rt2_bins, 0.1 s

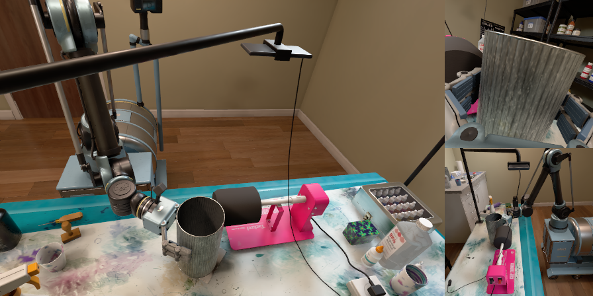R 848 365 134, 57 82 -1, 82 -57 0, 120. Camera 1175 284 679, -76 23 -61, 21 97 11

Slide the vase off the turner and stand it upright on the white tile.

0 127 126 128 128 128 128 0
